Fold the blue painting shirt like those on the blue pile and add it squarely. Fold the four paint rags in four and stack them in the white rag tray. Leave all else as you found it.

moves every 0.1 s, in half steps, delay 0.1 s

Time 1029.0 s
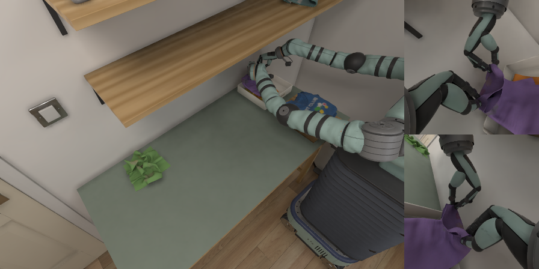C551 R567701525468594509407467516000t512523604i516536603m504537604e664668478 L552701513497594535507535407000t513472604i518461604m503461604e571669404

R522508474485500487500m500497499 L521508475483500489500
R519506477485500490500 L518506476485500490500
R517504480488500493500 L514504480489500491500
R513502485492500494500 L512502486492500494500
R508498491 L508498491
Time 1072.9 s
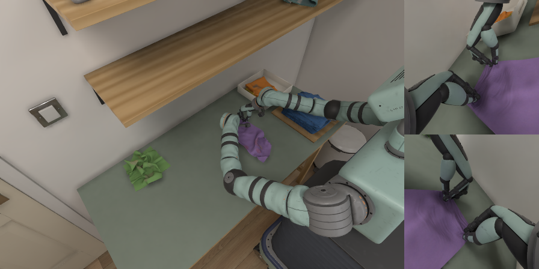C551 R538730456497599490413502549004t512533605i516543606m503555605e631691429 L520730440514599502517500401000t509458603i518461605m504444604e515685343

Rt502512496
hold
R503500500 L500500497
R503494500 L500494497
R504488501 L500488497
R503488500 L500488497
L503492497
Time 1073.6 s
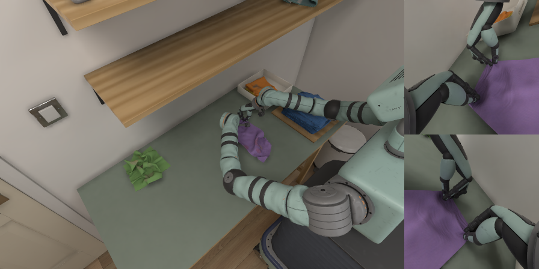C551 R539729456497599490413502549002t512534604i516543606m503554604e631691429 L519729440514599501517499401000t509458603i518461605m504446604e514684343

hold
hold
R501496498 L501496498499502502500i499507497
R500496500503498500500t502504498i501495498m500502500 L502496501500502503500t504499499i500501499m500499500
R498498499506498500500t501493500i502508501m500505501 L502498501502502504500t504512502i501489502m500496501
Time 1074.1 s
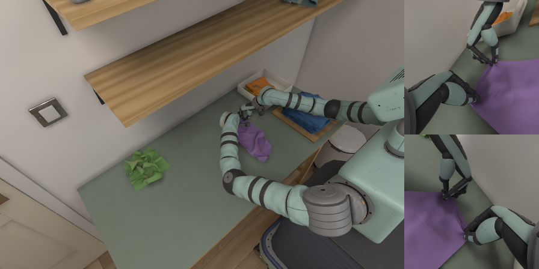C551 R538729456497599490413502549002t512534604i516543606m503554604e631691429 L519729440513599501516499401000t509458603i518460605m504446604e515684343

R498498499506498500500t501485500i501516501m500507501 L502498501502502507500t504519501i500482501m500495501
R498496499506496500500t501484500i500518500 L502496501502502507500t503519501i500484501
R498496499506494500500t500489500i500512499 L502496501502504507500t501514500i499489499
R498498499506496500500i500505499 L502496501502504507500t500507500
R498498499506496500500 L502496501502502507500
